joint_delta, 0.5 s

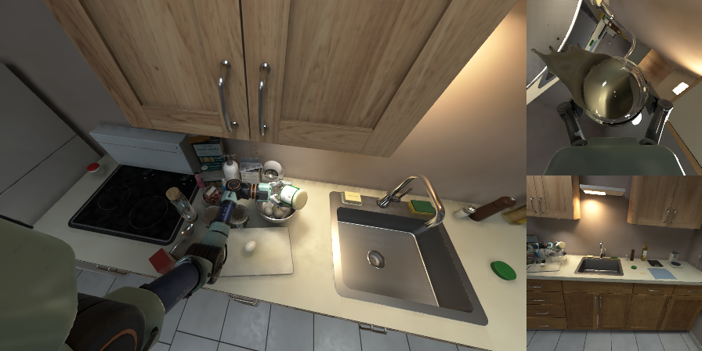R joints -90 20 64 -89 -84 147, 232 475 193, 99 9 -4, -3 63 78, 83. Torso joints 540. Base. Camera 188 74 825, -10 60 -79, 99 16 0

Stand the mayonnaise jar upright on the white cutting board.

R531462640668531501475
